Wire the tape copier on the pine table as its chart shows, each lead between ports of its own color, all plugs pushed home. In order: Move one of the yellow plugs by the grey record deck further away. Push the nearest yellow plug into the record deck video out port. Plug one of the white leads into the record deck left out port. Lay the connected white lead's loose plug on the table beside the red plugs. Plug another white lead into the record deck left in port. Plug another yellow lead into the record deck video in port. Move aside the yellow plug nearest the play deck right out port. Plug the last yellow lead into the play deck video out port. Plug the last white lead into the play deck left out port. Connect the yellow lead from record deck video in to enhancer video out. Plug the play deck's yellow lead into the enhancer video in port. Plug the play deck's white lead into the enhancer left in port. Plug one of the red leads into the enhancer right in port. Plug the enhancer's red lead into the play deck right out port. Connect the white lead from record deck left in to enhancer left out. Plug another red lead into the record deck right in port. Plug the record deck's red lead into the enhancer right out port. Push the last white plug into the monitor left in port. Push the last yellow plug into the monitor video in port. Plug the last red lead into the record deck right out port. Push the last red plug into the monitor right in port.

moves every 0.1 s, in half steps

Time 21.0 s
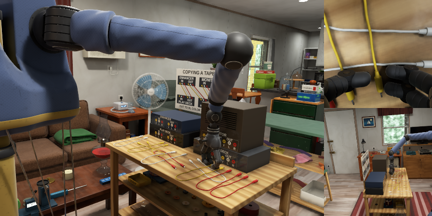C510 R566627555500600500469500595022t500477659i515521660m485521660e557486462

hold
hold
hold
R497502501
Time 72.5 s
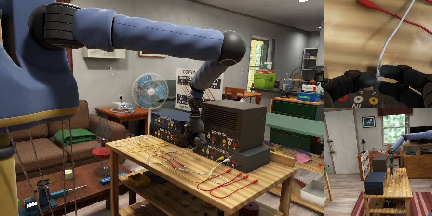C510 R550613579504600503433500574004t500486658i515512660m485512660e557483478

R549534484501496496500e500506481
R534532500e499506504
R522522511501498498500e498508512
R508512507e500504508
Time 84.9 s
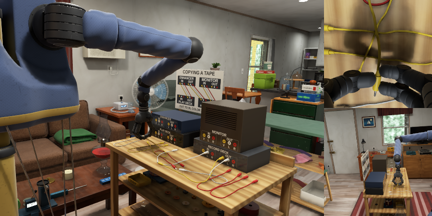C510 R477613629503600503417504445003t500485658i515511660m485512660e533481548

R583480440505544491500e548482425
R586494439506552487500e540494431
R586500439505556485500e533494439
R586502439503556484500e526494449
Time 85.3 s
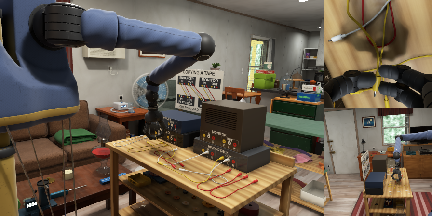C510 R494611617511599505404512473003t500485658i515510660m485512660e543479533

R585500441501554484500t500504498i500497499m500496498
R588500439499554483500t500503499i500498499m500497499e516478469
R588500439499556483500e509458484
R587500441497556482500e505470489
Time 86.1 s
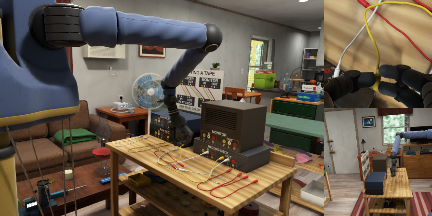C510 R536611590531593482423536553003t500485659i515510660m485511660e547470524

R582526452490542491500t500505497i500496498m500495498
R573538468491530495500
R551538491492516498500t500506496i500495497m500495497
R531528508496506501500
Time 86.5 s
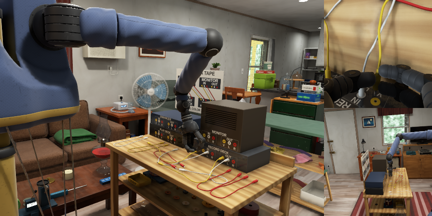C510 R552618582529591470439542567003t500485659i515510660m485511660e547475524

R512514510t500507496m500494497
hold
Rt500508496i500494497m500493497
hold
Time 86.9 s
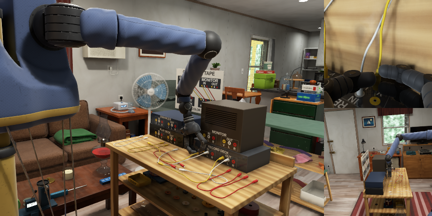C510 R553620583528591469439542567003t500485659i515510660m485511660e546477526

R497500501
R501500504501498498500
R502498507
R504498508501498498500
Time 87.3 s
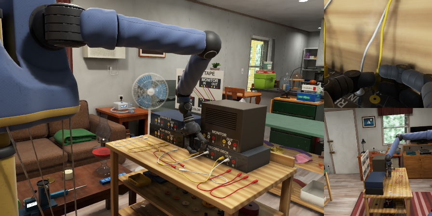C510 R554620584529591469439542567003t500486659i515510660m485511661e546477526

R504498508
R505500506
R503498505501500498500
R501496503503498497500
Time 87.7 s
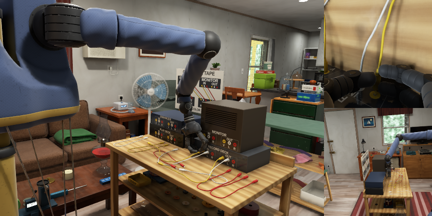C510 R555620585530590469439543567003t500486659i515510660m485511661e546477527

R499494502504498495500
R501494504t500509495i500493497m500492496
R504496508501498498500
R506496508501498498500
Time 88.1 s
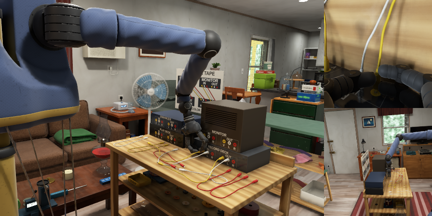C510 R556619586532590471439543567002t500486659i515509660m485511661e546476526

hold
R501498504
hold
hold
R499498502i500493496
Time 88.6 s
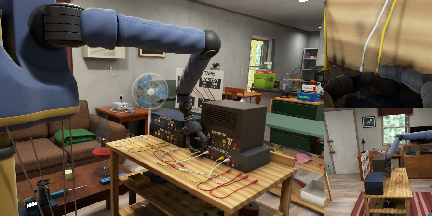C510 R556619586533590472439543566002t500485660i515509660m485511661e546476527

R496498499t500507495i500496497m500494496
R493502496503500499500t500501498i500502499m500500498
R492508491504498495500t500497499i500507500m500505499
R491512489504498495500t500496499i500507500m500506499
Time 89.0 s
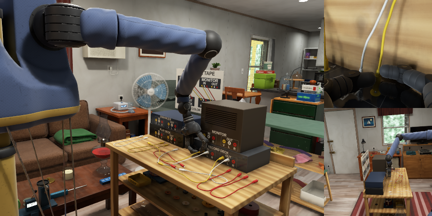C510 R556620585535590473439543567007t500484658i515513660m485514660e546476525

R491512489504498495500t500496500i500506500m500506500
R494506494t500497500m500502500
Rt500499500i500501500
R498500499
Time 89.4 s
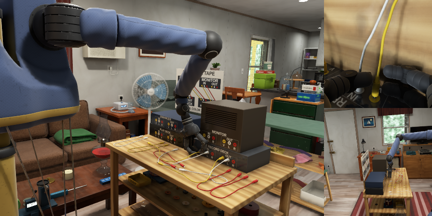C510 R555621584536590475440543567014t500481658i515517660m485517660e547477524

Rt500505500i500496500m500496500
Ri500495500m500495500
Rt500505500i500495500m500495500
Rt500499500i500495500m500499500
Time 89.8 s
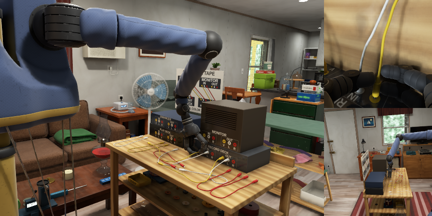C510 R555621584536590475440543567006t500485659i515513660m485514660e547477524

Ri500495500m500501500
Ri500495500
Ri500494500
Ri500494500
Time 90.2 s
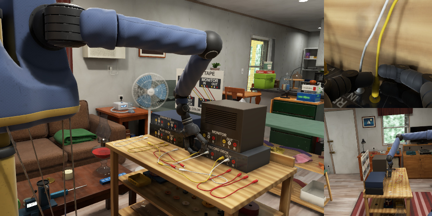C510 R555621584536590475440543567007t500482659i515508661m485515660e547477524

Ri500494499
Rt500506497i500496497m500495498
Rt500512495i500493495m500491496
Rt500515492i500490493m500489494
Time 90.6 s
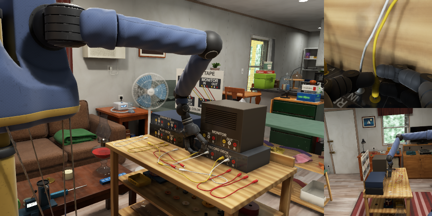C510 R555621584536590475440543567002t500484658i515505660m485512659e547477524

Rt500514492m500490495
R499500502
hold
R505498506t500513493
R509496511i500491495e498490506
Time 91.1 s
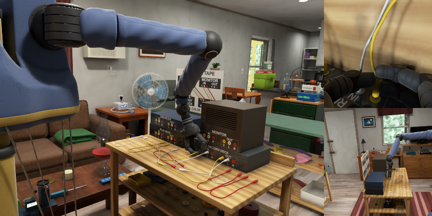C510 R555621584536590475440543567000t500486658i515504659m485512659e547477524

R512496514
R514496515
R509500511500500500500
hold
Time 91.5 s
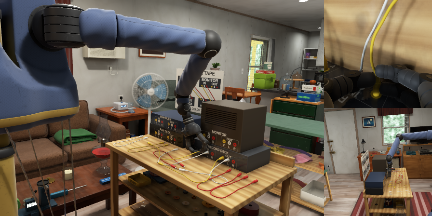C510 R557621585536590475440543567000t500486658i515504659m485512660e546477525

hold
hold
R503498505
R496498499
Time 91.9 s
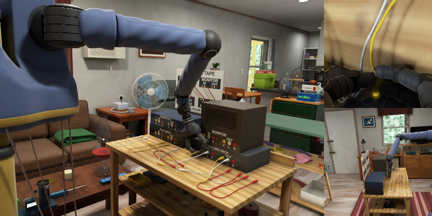C510 R557621585537590475440543567000t500486658i515504659m485512660e546477525

R496498499t500508495i500497497m500494496
R496498499t500499499i500509500m500502499
Rt500492500i500516501m500508500
Rt500492501i500515501m500509501
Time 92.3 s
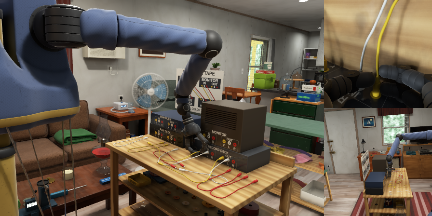C510 R556620585537590475440543567009t500483658i515512659m485515659e547476525

Rt500492501i500511501
Rt500497500i500504500
Rm500501500
Rt500501500i500499500
hold
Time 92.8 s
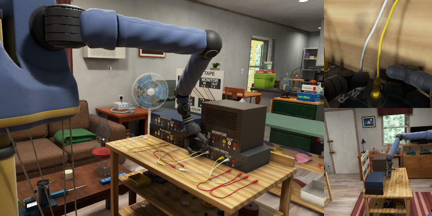C510 R556620585536590475440543567023t500476658i515522660m485522660e547476525

R494498498
R482486499
R468470501
R452458519503502503500
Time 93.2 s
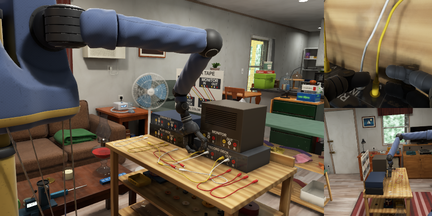C510 R553617585536590475440543567022t500477659i515521660m485522660e547475524

R442456539505504506500
R434468557509506513500
R433486569513506519500
R431496573517506520500
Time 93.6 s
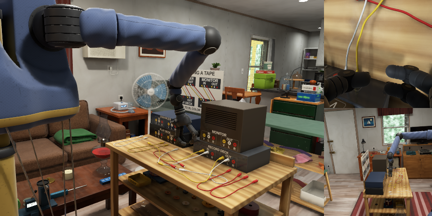C510 R540611596528594480439533572022t500477659i515521660m485522660e546473527

R431500573516506522500
R431500573518506522500e491474522
R431500573518508522500
R431498575521506521500
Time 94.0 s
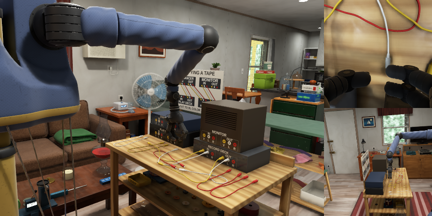C510 R525610612512599491439515578022t500477659i515521660m485522660e544471531

R431510569519506520500
R441522563517506518500
R449540556514504515500
R465544539510502509500
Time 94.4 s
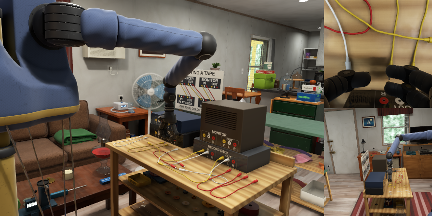C510 R512615626500600502441498581022t500477659i515521660m485522660e543479533

R476536522506500506500
R487522509
hold
hold
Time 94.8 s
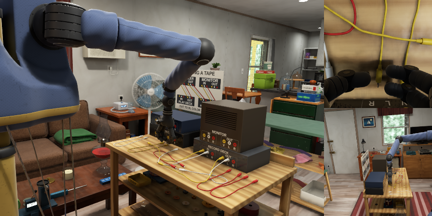C510 R509620629497600504442495581022t500477659i515521660m485522660e542484534

hold
hold
R497506501500502500500
R498510499
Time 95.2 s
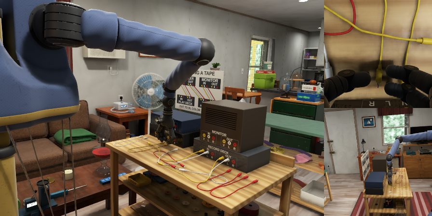C510 R509621629497600504442494581022t500477659i515521660m485522660e542484534

R498512499503502499500
R498512499503502499500
R499512497500502500500
R498512499500502500500
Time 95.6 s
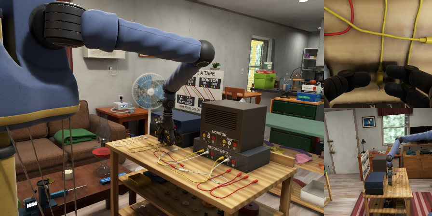C510 R509623629497600505443494582022t500477659i515521660m485522660e542486533

R498512499
R498512499
R498510499
R496510499
